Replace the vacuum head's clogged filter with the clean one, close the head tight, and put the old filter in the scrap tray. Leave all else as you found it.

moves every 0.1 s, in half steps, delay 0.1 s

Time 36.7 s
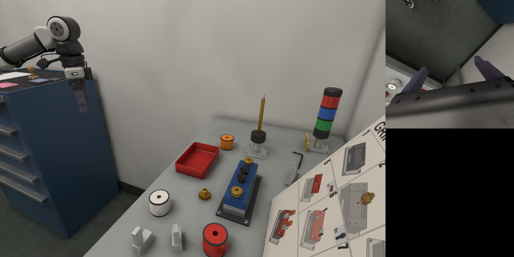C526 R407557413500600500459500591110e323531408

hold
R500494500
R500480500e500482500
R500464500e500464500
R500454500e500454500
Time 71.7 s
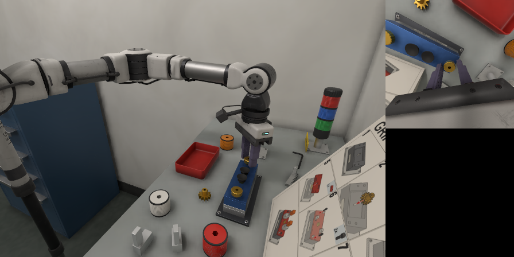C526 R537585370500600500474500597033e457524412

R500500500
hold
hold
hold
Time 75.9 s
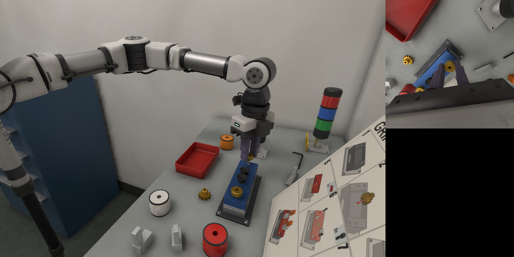C526 R536581370500600500586500552024e457516411

R437502489500572500500
R423510487500586500500
R417514485500592502500
R417514485500592502500e454516536
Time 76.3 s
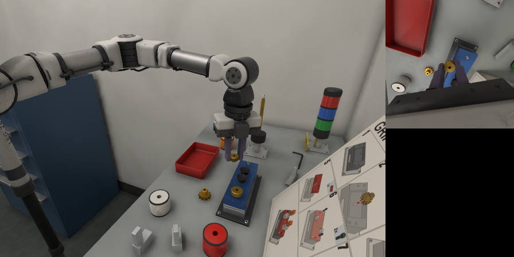C526 R524581368501600500600499505024e449515418

R417516485500592502500e457516530
R417516485498594502500
R417514485500594502500
R420514484500590500500
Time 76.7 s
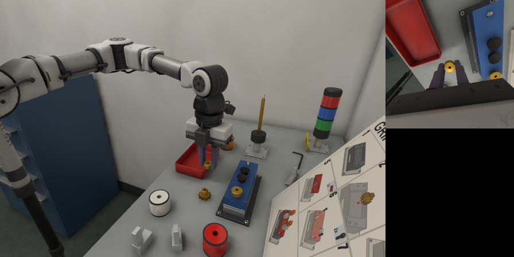C526 R503585364500600500574500433024e437518427

R429522486500580500500
R445532491500564502500
R464542495500540502500
R484548497500518500500
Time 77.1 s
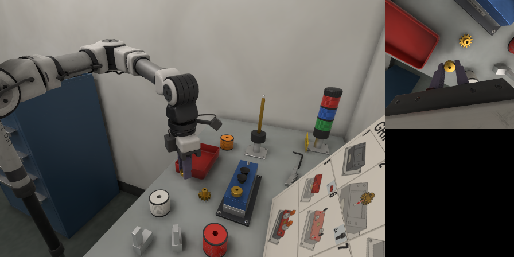C526 R490590362500600501533501406024e432519429

R494544499
R498534500
R500520500
R502508500
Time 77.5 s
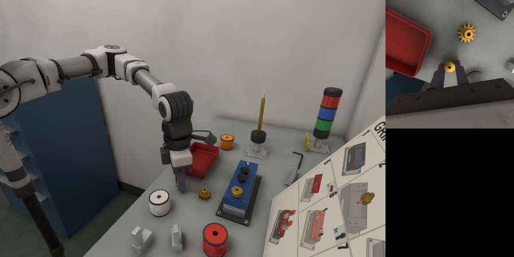C526 R488599362500600501525501403024e432523430

R502502500
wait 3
R500502500
R500504500
hold
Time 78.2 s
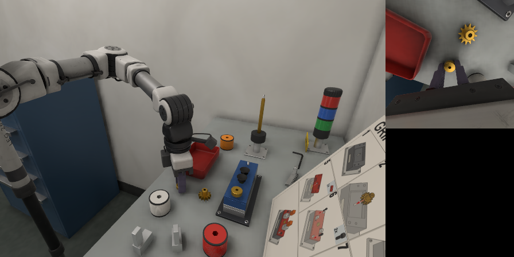C526 R488600362500600501525501403024e432524429

hold
R500504500500500500516
hold
hold
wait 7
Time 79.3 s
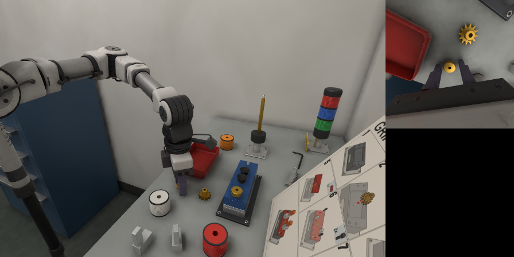C526 R488601362500600501525501403040e432524429

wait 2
R500486500
R500472498500504500500
R505456497500520500500
R511450494500540500500
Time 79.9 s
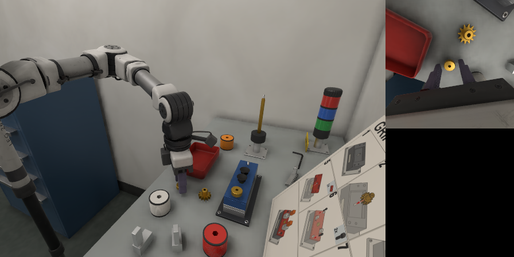C526 R488598362500600501524500403040e432523430

R520456490500566500500e514484493
R525468485500588502500e525494487
R528474483500600502500e527496485
R528474483500604500500
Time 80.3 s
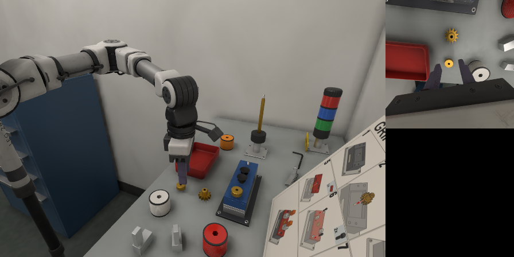C526 R493588359500600500470500405040e436519427

R528476481500606500500
R530476482500606500500
R530478482500604500500
R530478482498604500500
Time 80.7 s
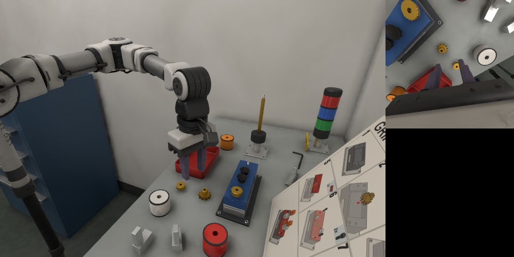C526 R499582355500600500411500454040e442517423

R531480480498604500500e526506483
R531482480500604500500e531506478
R533482480500606500500e529504479
R533482480500606500500e529502477
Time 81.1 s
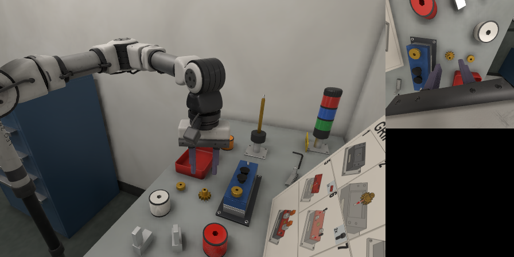C526 R505579351500600500402500519040e447517420

R533484480500604500500
R535486478500604500500
R535488478500604500500
R533490478500606498500
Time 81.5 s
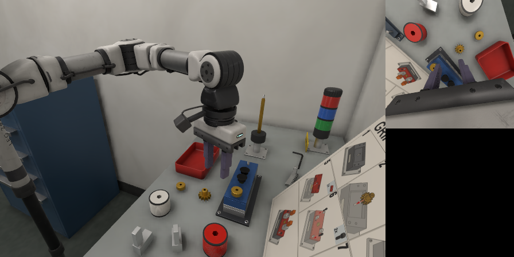C526 R513575346499600500452500588040e455518413

R533490478500606498500
R533494478500602500500
R530504482500586500500
R523514486500564500500
